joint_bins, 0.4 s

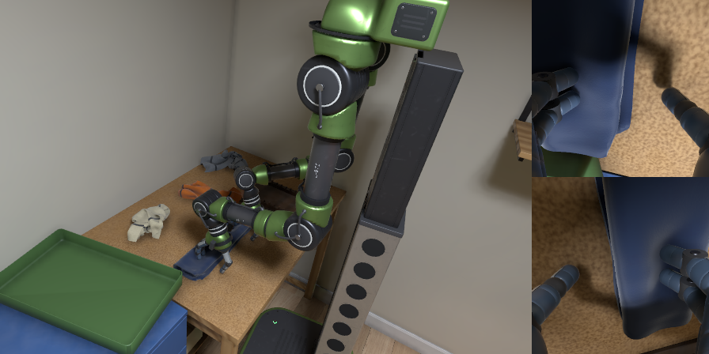R joints -34 -6 86 19 -101 42, 331 -31 34, 21 -3 -98, 97 -13 21, 72, tips 0 -46 145, 12 43 147, -12 43 146. L joints -11 -9 89 1 -109 3, 357 169 34, 18 -2 -98, -97 14 -19, 74, tips 0 46 146, 12 -44 147, -12 -44 147. Torso joints 797. Base. Camera -36 956 939, 25 -81 -52, -92 -37 13

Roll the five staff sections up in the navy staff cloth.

136 137 118 126 124 121 155 128 128 128 128 130 128 128 130 129 129 139 118 127 127 128 152 128 128 128 128 128 128 128 128 128 128 128 128 128
